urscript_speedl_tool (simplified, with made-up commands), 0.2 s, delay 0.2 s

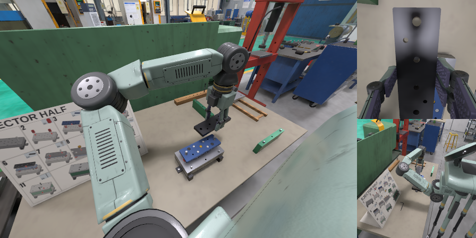R 148 345 365, 1 100 0, 57 0 -82, 56. Base. Camera 504, 0 67 74, 100 0 0

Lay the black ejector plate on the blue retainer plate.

speedl(in_tool([0.000, 0.000, 0.000, 0.00, 0.00, 0.00]), a=5)
rq_move(157)
set_base([0.033, 0.105, -0.08])
